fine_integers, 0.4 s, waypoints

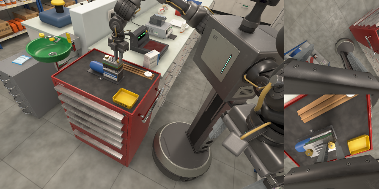R 583 -219 1048, 0 0 -100, -67 74 0, 23. L 420 478 1255, 0 0 -100, 0 -100 0, 110. Camera 664 564 1576, -22 -66 -72, -97 21 10
58290,-21884,104782,-11360,29259,30,2334,42000,47846,125526,31407,12,-3,11000

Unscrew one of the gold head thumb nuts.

58284,-21999,104772,-23595,20712,64,26,42037,47794,125558,31410,4,-3,11000
